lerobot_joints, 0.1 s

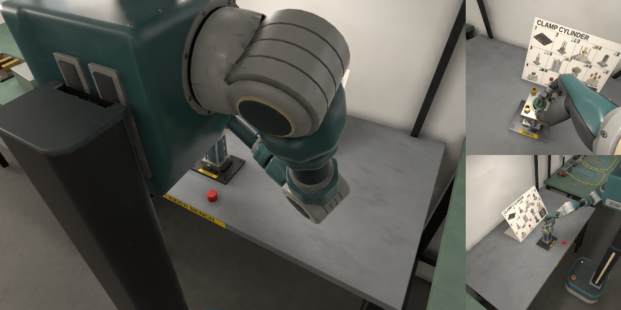R joints 24 5 -70 103 -8 -77 86, 406 210 187, 2 40 -92, 100 -7 0, 14, tips 14 26 124, 15 67 125, 7 44 66, -10 40 58, -21 40 53. Torso joints 900. Base. Camera -216 -287 771, 61 42 -67, 53 -85 -6
{"j1.pos": 23.7, "j2.pos": 4.7, "j3.pos": -69.6, "j4.pos": 102.7, "j5.pos": -7.8, "j6.pos": -77.3, "j7.pos": 85.8, "grip.pos": 15, "thumb_x.pos": 14.4, "thumb_y.pos": 26.0, "thumb_z.pos": 124.1, "index_x.pos": 14.9, "index_y.pos": 66.7, "index_z.pos": 125.1, "middle_x.pos": 6.5, "middle_y.pos": 43.8, "middle_z.pos": 66.4, "ring_x.pos": -9.5, "ring_y.pos": 39.9, "ring_z.pos": 58.4, "little_x.pos": -21.2, "little_y.pos": 40.1, "little_z.pos": 52.9, "t1.pos": 900.0, "forward.pos": 0.0, "left.pos": 0.0, "turn_left.pos": 0.0}

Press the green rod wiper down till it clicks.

{"j1.pos": 23.8, "j2.pos": 4.6, "j3.pos": -69.4, "j4.pos": 102.9, "j5.pos": -7.7, "j6.pos": -77.6, "j7.pos": 85.6, "grip.pos": 0, "thumb_x.pos": 15.9, "thumb_y.pos": 42.3, "thumb_z.pos": 120.0, "index_x.pos": 17.2, "index_y.pos": 51.3, "index_z.pos": 120.4, "middle_x.pos": 6.5, "middle_y.pos": 43.8, "middle_z.pos": 64.1, "ring_x.pos": -9.5, "ring_y.pos": 40.9, "ring_z.pos": 57.1, "little_x.pos": -21.2, "little_y.pos": 41.0, "little_z.pos": 51.5, "t1.pos": 900.1, "forward.pos": 0.0, "left.pos": 0.2, "turn_left.pos": 0.0}
